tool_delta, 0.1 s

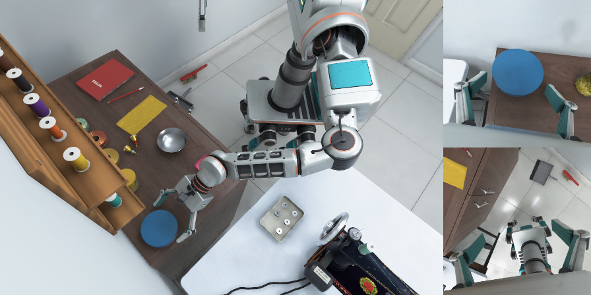R -33 650 958, 0 100 0, 0 0 100, 144. L -120 875 220, -56 71 -42, -60 0 80, 130. Camera 1710, 5 86 50, 100 -6 0

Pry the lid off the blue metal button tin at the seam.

R500500500500500500501 L498499519500500500500
